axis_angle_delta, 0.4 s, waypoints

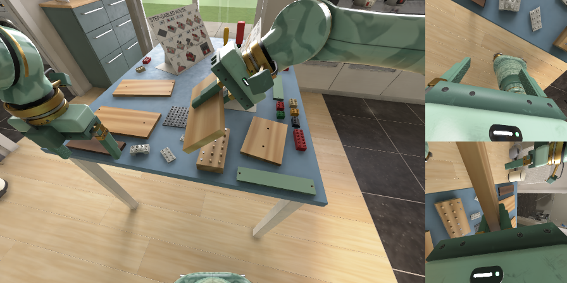R 470 25 268, 0 77 -64, 1 64 77, 15. L 403 278 187, 1 0 -100, -1 -100 0, 107. Base. Head 0 50. Camera 190 1 482, 64 0 -77, 0 -100 0

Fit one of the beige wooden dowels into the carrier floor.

right position: -0.1 -0.1 0.1; rotation: 0.90 -0.43 0.13 0.1; gripper: 0.0
left position: -0.1 -0.1 0.1; rotation: 0.71 -0.71 0.03 0.1
base: -2.3 -10.1 -5.9
